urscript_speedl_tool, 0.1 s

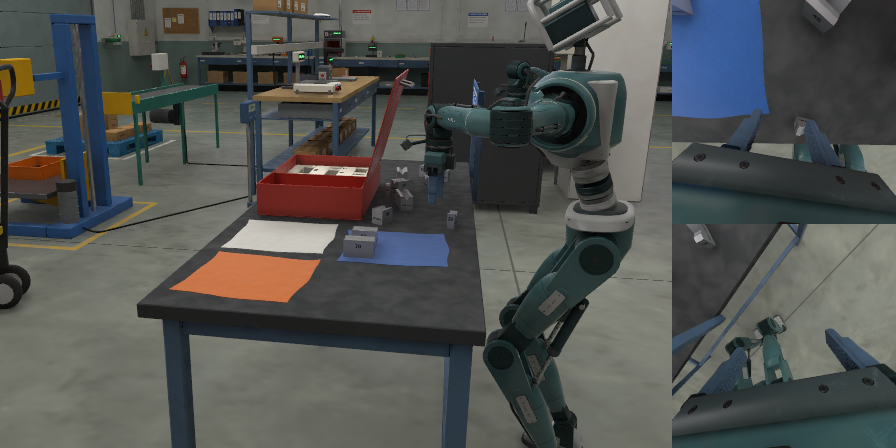R 609 323 2219, 1 100 -1, 70 0 72, 110. L 264 408 1659, -1 100 1, 37 0 93, 60. Base. Camera 503, 0 28 96, 100 -1 0

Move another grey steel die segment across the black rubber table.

speedl(in_tool([0.000, 0.000, 0.000, 0.00, 0.00, 0.00]), a=5) # right
rq_move(0) # right
speedl(in_tool([0.034, 0.226, 0.009, -0.03, -0.04, 0.47]), a=5) # left
rq_move(116) # left
set_base([0.000, 0.000, 0.00])
